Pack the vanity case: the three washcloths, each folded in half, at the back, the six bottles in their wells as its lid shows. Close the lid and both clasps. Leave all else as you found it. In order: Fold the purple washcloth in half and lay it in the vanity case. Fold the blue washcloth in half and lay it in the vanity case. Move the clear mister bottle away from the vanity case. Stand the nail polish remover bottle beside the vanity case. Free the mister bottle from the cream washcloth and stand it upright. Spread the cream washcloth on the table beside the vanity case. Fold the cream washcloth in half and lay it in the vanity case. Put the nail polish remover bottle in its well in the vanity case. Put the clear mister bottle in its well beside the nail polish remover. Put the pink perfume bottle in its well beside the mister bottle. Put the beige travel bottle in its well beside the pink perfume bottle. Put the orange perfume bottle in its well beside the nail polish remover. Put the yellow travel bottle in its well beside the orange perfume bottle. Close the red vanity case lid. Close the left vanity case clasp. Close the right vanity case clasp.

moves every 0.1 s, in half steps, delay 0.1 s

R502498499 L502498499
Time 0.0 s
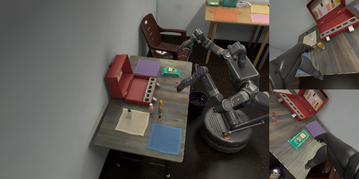C545 R614825708500600500400500494096t515488623i521606624m504606625r487607622l472604602e680830748 L591819573500600500600500506096t515512623i521394624m504394625r487393622l472396602e652812517

R504490499e503492501 L504490499
R506474498501500502500e511472502 L506472498501500502500e500496513
R508456497e518450502 L508454497e503488520
R508444497501500502500e517440500 L508444499501500502500e506476523
R504440499e509440497 L506442498e505468526
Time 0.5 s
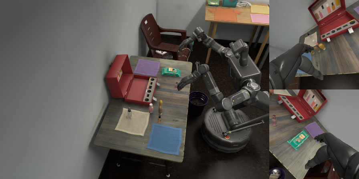C545 R615819708499600500400499494096t515488623i521606624m504606625r487607622l472604602e682824749 L592812573499600500600501506096t515512623i521394624m504394625r487393622l472396602e652810520

R499444498e505446496 L501448497e506466523
R499458498e509454497 L499462498e508470518
R499460498e511454496 L499462498e510468518
R501456497e512450498 L499456498e510466518
R501458497e512450498 L501460497e508468518
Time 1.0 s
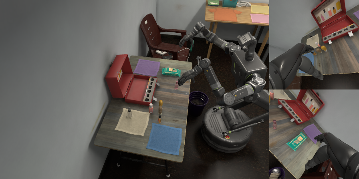C545 R614804708499600500400499494096t515488623i521606624m504606625r487607622l472604602e685807748 L592798573499600500600501506096t515512623i521394624m504394625r487393622l472396602e655799526

R499466498e510456499 L501470497e508476518
R497476497499500498500e515458499 L497478499499500498500e509482520
Re511474501 L497492497e502498518
R501498497 L499502498e498506511
Le497508503
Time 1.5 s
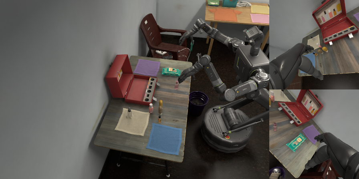C545 R614801708501600500400501494096t515488623i521606624m504606625r487607622l472604602e688798748 L591795573501600500600499506096t515512623i521394624m504394625r487393622l472396602e657797530

hold
R504494499
hold
B504502495
B511507487
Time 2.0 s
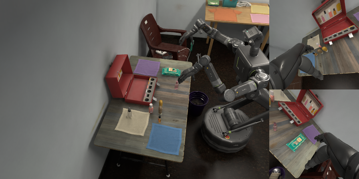C545 R614800709500600500400500494096t515488623i521606624m504606625r487607622l472604602e688799748 L591794574500600500600500505096t515512623i521394624m504394625r487393622l472396602e656796530

B520513476
L495502493 B529517466
B536521457
B543525449
B550528442
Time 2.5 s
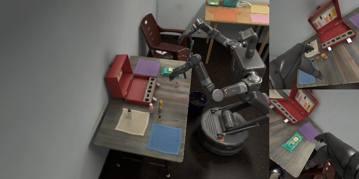C545 R611800715500600500400500508096t515488623i521606624m504606625r487607622l472604602e690799743 L569794584500600500600500491096t515512623i521394624m504394625r487393622l472396602e628797532

B553530438
B556531435
B560533431
B560533430
B558532431
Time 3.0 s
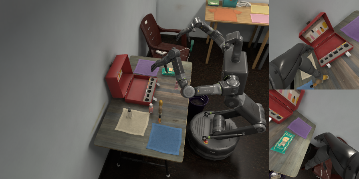C545 R607800727500600500406500533096t515488623i521606624m504606625r487607622l472604602e691799735 L534794610500600500594500467096t515512623i521394624m504394625r487393622l472396602e578796546

B556531435
B553530439
B548527444
B541523451
B534520459
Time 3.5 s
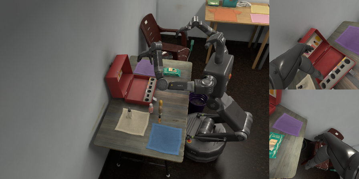C545 R607800738500600500415500553096t515488623i521606624m504606625r487607622l472604602e691798727 L510794640500600500585500447096t515512623i521394624m504394625r487393622l472396602e539796568

B526516469
B518511479
B509505489
hold
hold
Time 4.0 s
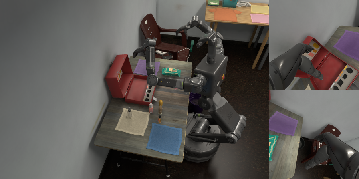C545 R607800741500600500419500559096t515488623i521606624m504606625r487607622l472604602e691798725 L504794651500600500581500441096t515512623i521394624m504394625r487393622l472396602e527796576

hold
hold
hold
hold
hold
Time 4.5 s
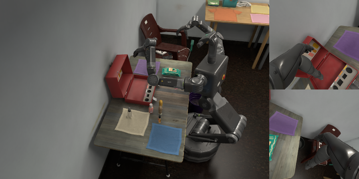C545 R608800741500600500419500559096t515488623i521606624m504606625r487607622l472604602e690799725 L504794651500600500581500441096t515512623i521394624m504394625r487393622l472396602e528796577

hold
hold
hold
B501501501
B510504504
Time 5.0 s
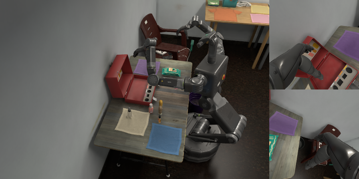C545 R608800741500600500419500559096t515488623i521606624m504606625r487607622l472604602e690798725 L504794651500600500581500441096t515512623i521394624m504394625r487393622l472396602e528796577

B524509508
B534513512
B536514513
B530512510
B516506505
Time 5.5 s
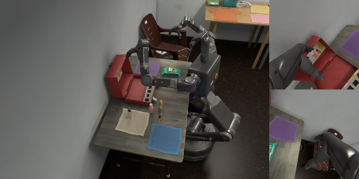C545 R586801744501600499417501556096t515488623i521606624m504606625r487607622l472604602e672799729 L486795650501600500583499444096t515512623i521394624m504394625r487393622l472396602e515797576

hold
hold
hold
hold
hold
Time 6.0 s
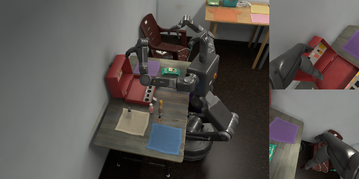C545 R586800744500600500417500555096t515488623i521606624m504606625r487607622l472604602e668798731 L486793649500600500583500444096t515512623i521394624m504394625r487393622l472396602e511796576

hold
hold
hold
hold
hold
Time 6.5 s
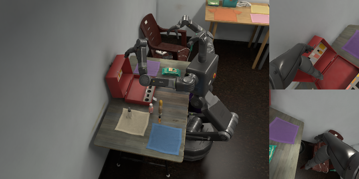C545 R585800744500600500417500555096t515488623i521606624m504606625r487607622l472604602e668798731 L485794649500600500583500444096t515512623i521394624m504394625r487393622l472396602e511796576

hold
R496498495498500501500
R490500489495500504500
R480504484490498508500
R469506479485498512500e492504501
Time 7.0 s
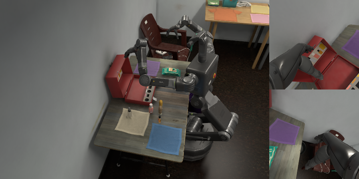C545 R583801743498600497417500555096t515488623i521606624m504606625r487607622l472604602e667799731 L485794649500600500583500444096t515512623i521394624m504394625r487393622l472396602e511796576

R459508472482498515500e492504501
R451508464476498517500e490508501
R445510458469498519500e485512501
R439508451461500522500e484514501
R435506446455502524500e481514500
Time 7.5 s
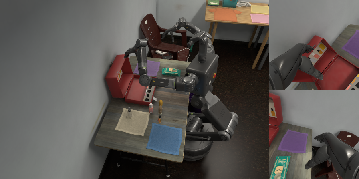C545 R568804732482594470416501554096t515488623i521606624m504606625r487607622l472604602e663801731 L485794649500600500583500444096t515512623i521394624m504394625r487393622l472396602e511796576

R431502441449504524500e479516501
R428496438441506525500e477518500
R426492439433508525500e474524498
R425484443426510524500e476522498
R425480450418514520500e473524497
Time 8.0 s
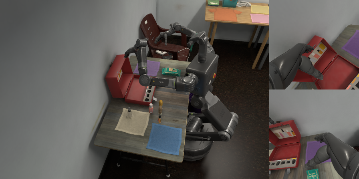C545 R550802717464563432417511555096t515488623i521606624m504606625r487607622l472604602e658805731 L485794649500600500583500444096t515512623i521394624m504394625r487393622l472396602e511796576

R426476462411518518500e471528495
R429476478406522516500e473530495
R428480495398526512500e472532493
R431488514394528507500e471532491
R431502534389532505500e469532490
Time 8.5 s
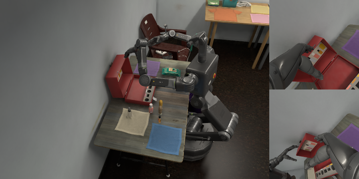C545 R529794710444487418423546545096t515488623i521606624m504606625r487607622l472604602e651812730 L485794649500600500583500444096t515512623i521394624m504394625r487393622l472396602e511796576

R437522556388536501500e470534487
R444546570387538497500e471536485
R452574580384542496500e471536483
R462604585385546493500
R475632587385552491500
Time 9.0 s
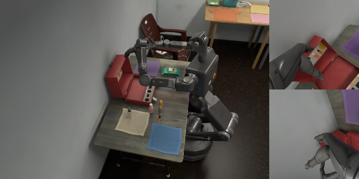C545 R512808734425434501434575497096t515488623i521606624m504606625r487607622l472604602e642824725 L485794649500600500583500444096t515512623i521394624m504394625r487393622l472396602e511796576

R493640577392554493500
R508632565397558496500e471522483
R520600552403558502500e469506490
R526558540410560510500e467494497
R529522528415560517500e464484500
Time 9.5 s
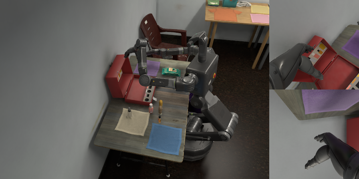C545 R514838753444470577426560469096t515488623i521606624m504606625r487607622l472604602e636829721 L485794649500600500583500444096t515512623i521394624m504394625r487393622l472396602e511796576

R529496524413562524500e463472502
R531490521412560526500e465468504
R532500519415554523500e472470505
R526510514419546517500e479474505
R520510508425538515500e482478502
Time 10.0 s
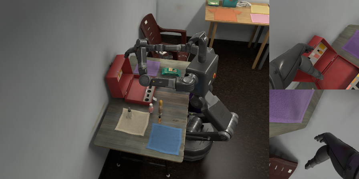C545 R524843760494543590403519485096t515488623i521606624m504606625r487607622l472604602e627821722 L485794649500600500583500444096t515512623i521394624m504394625r487393622l472396602e511796576

R514508497429532516500e486480503
R511504490435528514500e488480502
R507498483439526513500e488482502
R503490478441524514500e488482502
R502488474445522513500e490486501
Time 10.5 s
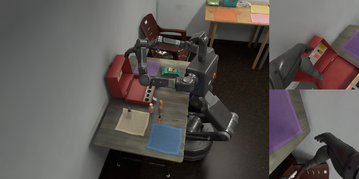C545 R527846756505587549400503505096t515488623i521606624m504606625r487607622l472604602e624816723 L485794649500600500583500444096t515512623i521394624m504394625r487393622l472396602e511796576

R500482475449518511500e490486501
R499480473453516510500e490486501
R499476473458514508500e492488501
R498476475464510506500e491490499
R497476478468508507500e491490499
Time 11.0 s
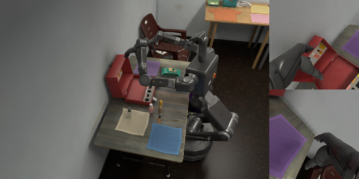C545 R526842747501600509402500519096t515488623i521606624m504606625r487607622l472604602e623813724 L485794649500600500583500444096t515512623i521394624m504394625r487393622l472396602e511796576

R498480482474508505500e494492500
R499482484480506505500e496494499
R500486487486504503500e496496499
R501488491490502501500
hold
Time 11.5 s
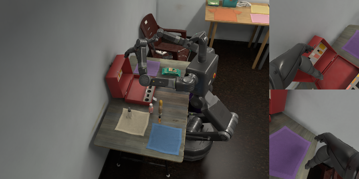C545 R525838744498600493403500523096t515488623i521606624m504606625r487607622l472604602e623812724 L485794649500600500583500444096t515512623i521394624m504394625r487393622l472396602e511796576

R501496497
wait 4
R501496497
hold
R501494497
hold
hold
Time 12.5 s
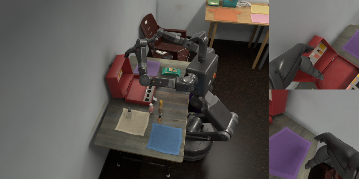C545 R525837743498600492403500523096t515488623i521606624m504606625r487607622l472604602e622811724 L485794649500600500583500444096t515512623i521394624m504394625r487393622l472396602e511796576

R501500497t500502501i500498501m500497500r500497500l500498501 L505500502t500498501i500502501m500503500r500503500l500502501
Rt500508501i500492501m500492500r500492500l500494503 L510502509500498500500t500492501i500508501m500508500r500509500l500506503e501492502
R501502497t500511501i500489501m500488500r500488500l500492504 L516506522502496499500t500489501i500511501m500512500r500512500l500508504e500486506
R501504497t500512500i500488500m500488500r500488500 L522508533502492499500t500488500i500512500m500512500r500512500e505490520
R503508497t500512500i500489500m500488500r500488500l501495502 L529514547502490499500t500488500i500511500m500512500r500512500l501505502
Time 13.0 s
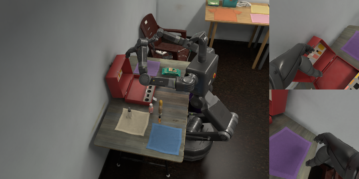C545 R525838743498600492403500523083t515498624i521595626m504596625r488596622l472597606e622812724 L487795653500600500584500446083t515502624i521405626m504404625r488404622l472403606e511795576

R501508497t500512500i500489500m500488500r500488500l501493503 L535518558502490499500t500488500i500511500m500512500r500512500l501507503
R501510497t500512500i500494500m500496500r500494500l500491503 L541522562502490499500t500488500i500506500m500504500r500506500l500509503
R501510497t500502500i500499500m500499500r500499500 L541520562504488499500t500498500i500501500m500501500r500501500
R501510497t500502500i500498500m500499500r500498500l500494500 L541520562504488499500t500498500i500502500m500501500r500501500l500505500e518488547
R501510497t501516498i500490499m500493499r500498500 L541520562502488499500t501484498i500510499m500507499r500502500e518474538
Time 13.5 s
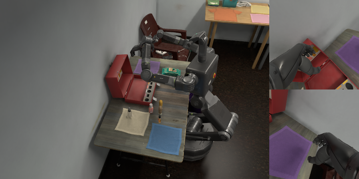C545 R525842743498600491403500523058t515511624i521584626m504585625r488584622l472585610e623813724 L498802671502600502590500456058t515489624i521416626m504415625r488416622l472414610e516794591

R501510496t500501500i500498500m500498500l500500499 L540520560504488501500t500499500i500502500m500502500e518464538
R501510496501500502500m500499500l500501500 L537522559504488499500t500504500m500501500e521470537
R501512496 L534530554504488499500e523486543
R501514497t500496500 L532538548504488499500
R501518497 L526550538502490499500
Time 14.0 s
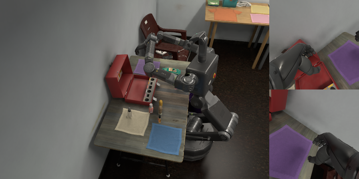C545 R525845743498600492403500523053t515513624i521582626m504582625r488583622l472585609e624815723 L506808685502600504594500465054t515487624i521418626m504418625r488418622l472415609e521789600

R501520496t500499500 L519558529502494499500
R500522494 L516568522504494501500
R500524494 L515572520504494501500
R501524496 L515572518502494499500
R501524496 L513574519502494499500e515532514
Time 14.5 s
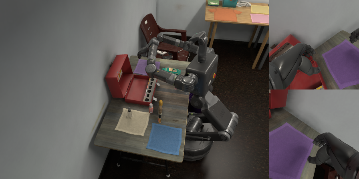C545 R525852742498600492403500523055t515512624i521582626m504582625r488582622l472585609e624819723 L511828694502600507596500472054t515488624i521418626m504418625r488418622l472415609e526800607

R501524496 L512574517504494499500e511520509
R501528496 L511572513503494501500e509508507
R501532496 L510574509502496499500e505504507
R501534497 L506576506502498499500e504504505
R501534497 L503576501e505518502
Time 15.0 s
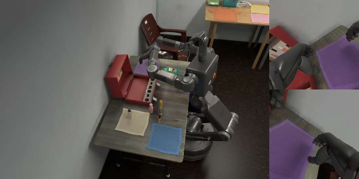C545 R525860742498600492403500523055t515512624i521582626m504582625r488582622l472585609e625821722 L514847698502600508597500476054t515488624i521418626m504418625r488418622l472415609e528802608

R501534497 L501574497e510532503
R501536496 L501576497e511540502
R501536496 L501572497e514538504
R501532496 L501560497
R499522498 L499546498
